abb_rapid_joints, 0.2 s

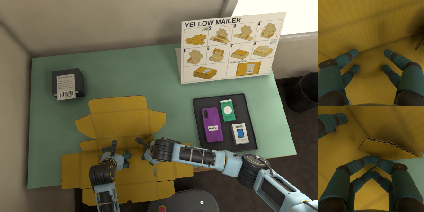R joints 41 -6 -71 79 32 -85 111, 396 139 28, 14 18 -97, 77 -64 0, 0, tips 19 -5 129, 19 6 129, -19 7 130, -19 -4 129. L joints -15 11 9 122 24 -85 67, 410 275 26, 39 -16 -91, -38 -93 0, 48, tips 19 32 131, 19 -32 131, -19 -33 131, -19 32 131. Torso joints 734. Base. Camera 236 149 1104, 31 -7 -95, -17 -99 1
T_ROB_R: MoveAbsJ [40.6,-5.8,-70.7,78.8,31.9,-85.5,111.0], vmax, fine, tool0;
T_ROB_R: g_MoveTo 0.0;
T_ROB_R: Set_thumb [18.5,-5.1,129.5];
T_ROB_R: Set_index [18.6,5.7,129.4];
T_ROB_R: Set_middle [-18.6,6.5,129.6];
T_ROB_R: Set_ring [-18.6,-4.3,129.5];
T_ROB_L: MoveAbsJ [-15.1,11.1,9.3,122.1,23.6,-85.2,67.0], vmax, fine, tool0;
T_ROB_L: g_MoveTo 47.8;
T_ROB_L: Set_thumb [18.6,32.1,131.1];
T_ROB_L: Set_index [18.6,-31.9,131.2];
T_ROB_L: Set_middle [-18.6,-32.6,131.4];
T_ROB_L: Set_ring [-18.6,32.1,131.1];
Set_torso [734.5];
Set_base [0.0,0.0,0.0];

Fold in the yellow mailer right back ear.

T_ROB_R: MoveAbsJ [41.5,-11.4,-71.2,72.3,29.2,-86.6,116.7], vmax, fine, tool0;
T_ROB_R: Set_thumb [18.5,20.4,112.0];
T_ROB_R: Set_index [18.6,-30.7,100.0];
T_ROB_R: Set_middle [-18.6,-31.0,99.8];
T_ROB_R: Set_ring [-18.6,32.1,99.1];
T_ROB_L: MoveAbsJ [-15.7,10.9,9.1,120.7,23.4,-83.1,66.2], vmax, fine, tool0;
T_ROB_L: g_MoveTo 47.7;
T_ROB_L: Set_thumb [18.6,32.5,130.9];
T_ROB_L: Set_index [18.6,-32.4,131.2];
T_ROB_L: Set_middle [-18.6,-29.4,132.1];
T_ROB_L: Set_ring [-18.6,32.4,132.0];
Set_torso [733.3];
Set_base [0.1,0.0,0.0];
